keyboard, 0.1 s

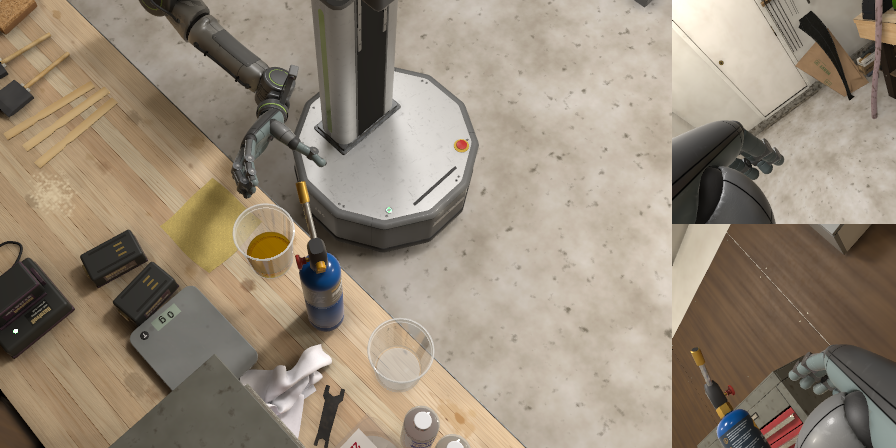R -138 1354 721, 55 -1 -83, -76 -41 -50, 114, tips 18 -25 141, 25 137 142, 5 137 142, -15 137 137, -32 131 117. L 680 1023 1231, 0 100 0, -68 0 73, 114, tips 18 13 147, 25 -124 148, 5 -124 149, -15 -125 145, -33 -123 122. Camera 1549, -3 91 41, 100 3 0

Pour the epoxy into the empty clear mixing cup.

R> a14 f15 w1 i3 e4 l3
